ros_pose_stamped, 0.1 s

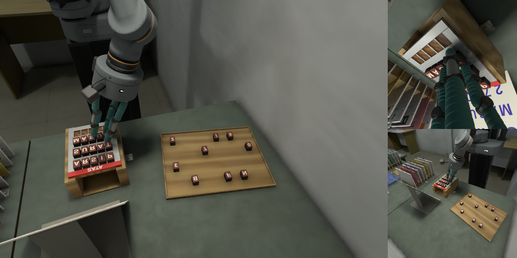R 528 -29 106, 0 -38 -92, -1 92 -38, 26. Camera 1000 28 562, -65 27 -71, 34 94 5
pose: {position: {x: 0.5276, y: -0.0291, z: 0.1058}, orientation: {x: -0.003, y: 0.981, z: -0.196, w: 0.000}}
gripper: {position: 0.0264}

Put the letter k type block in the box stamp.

pose: {position: {x: 0.5277, y: -0.0291, z: 0.1056}, orientation: {x: -0.003, y: 0.981, z: -0.196, w: 0.000}}
gripper: {position: 0.0414}
